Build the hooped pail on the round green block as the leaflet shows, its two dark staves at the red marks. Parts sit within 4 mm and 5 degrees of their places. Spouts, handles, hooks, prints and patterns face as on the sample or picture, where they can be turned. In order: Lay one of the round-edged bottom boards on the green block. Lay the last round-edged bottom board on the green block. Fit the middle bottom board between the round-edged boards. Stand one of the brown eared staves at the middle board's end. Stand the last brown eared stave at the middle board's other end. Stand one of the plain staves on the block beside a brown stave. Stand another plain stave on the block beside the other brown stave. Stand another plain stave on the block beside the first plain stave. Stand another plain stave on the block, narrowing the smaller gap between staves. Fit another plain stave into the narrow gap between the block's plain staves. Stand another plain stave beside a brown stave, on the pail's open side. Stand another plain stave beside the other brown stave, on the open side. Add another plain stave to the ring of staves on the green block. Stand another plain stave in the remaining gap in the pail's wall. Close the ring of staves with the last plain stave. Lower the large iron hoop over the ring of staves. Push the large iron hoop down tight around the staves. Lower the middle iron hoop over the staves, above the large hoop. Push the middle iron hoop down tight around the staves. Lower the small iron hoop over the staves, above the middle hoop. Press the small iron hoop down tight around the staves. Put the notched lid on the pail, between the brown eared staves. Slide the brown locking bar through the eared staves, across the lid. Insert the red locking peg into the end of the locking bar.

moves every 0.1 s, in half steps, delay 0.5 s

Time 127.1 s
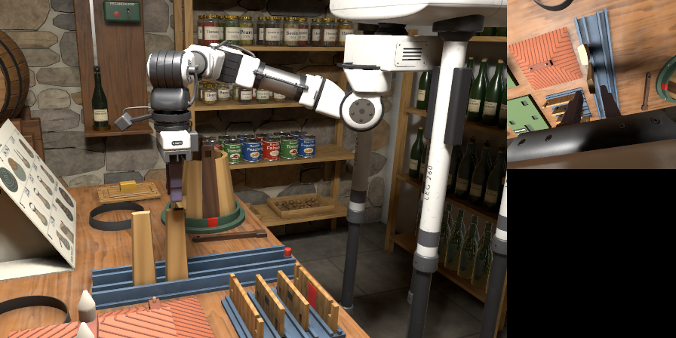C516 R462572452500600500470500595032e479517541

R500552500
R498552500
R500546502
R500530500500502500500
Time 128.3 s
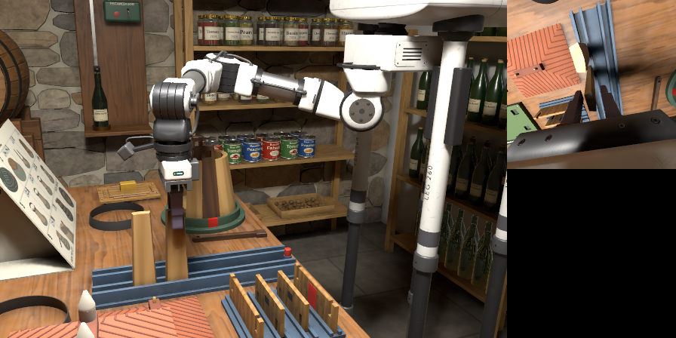C516 R462585452499600500470500596032e478523541

hold
hold
hold
R500476500
R500452502500496500500
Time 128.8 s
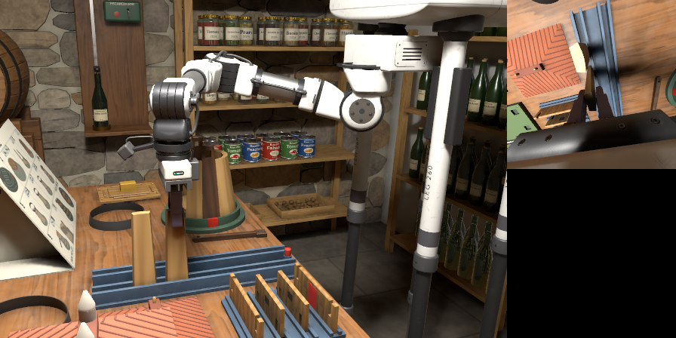C516 R462585452499600500470500596013e478523541

R499438513500482500500e506482515
R495444532500464500500
R490466568500440500500
R484486603500422500500
R481498624500410500500
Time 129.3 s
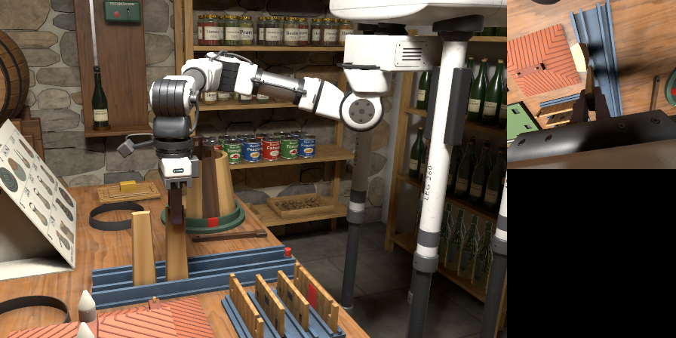C516 R462581452499600500469500595012e478521541

R481500632500404502500
R481500634500402502500
R481500634500402502500
R482500636500402502500
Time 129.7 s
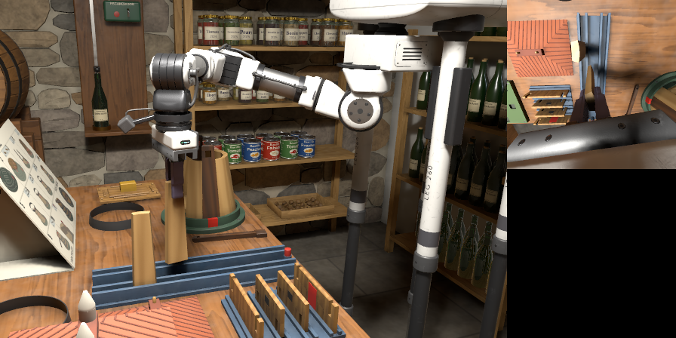C516 R460573464499600500436500577012e480520553

R482500636500400502500
R479500635502400501500
R480500630502404501500e560532576
R483502615502414501500e554532563
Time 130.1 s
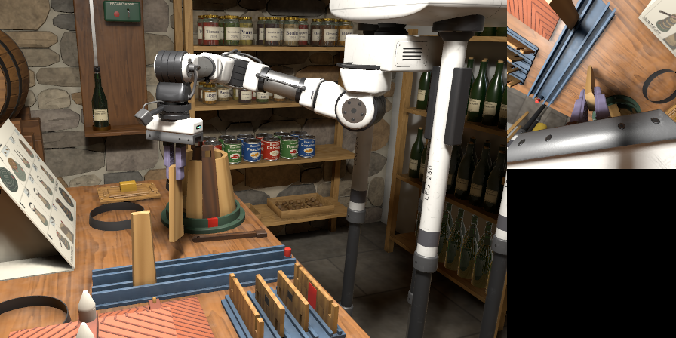C516 R456573491498600499402498521012e488525577

R486504594500428502500e549514550
R491512558500450502500e534490529
R496518526502472501500e521488518
R499516504502488501500e505492503
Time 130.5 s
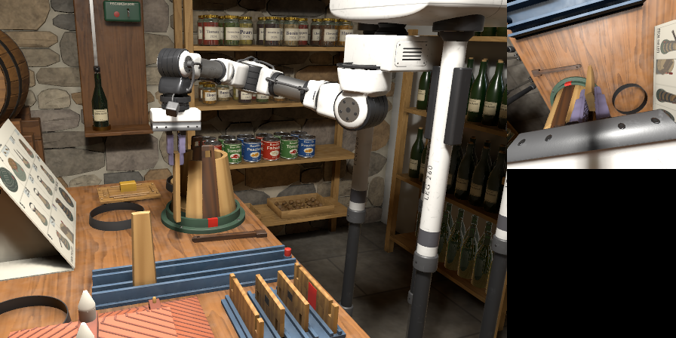C516 R452573519498600498411497454012e500532595

R500506500
hold
hold
hold
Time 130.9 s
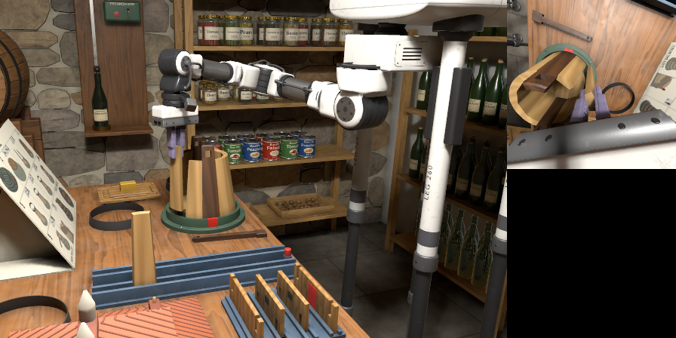C516 R450576532497600498434496425012e508532603

R506500509498500500500
R514502515
R514512517496500501500
R511524512495500503500
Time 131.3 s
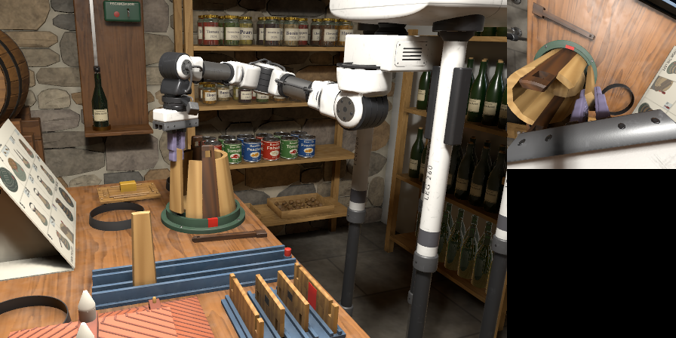C516 R450576532497600498435497424012e508532603

R507532511493500504500
R509532510491500506500
R509526510492500508500
R508518508492500508500
hold
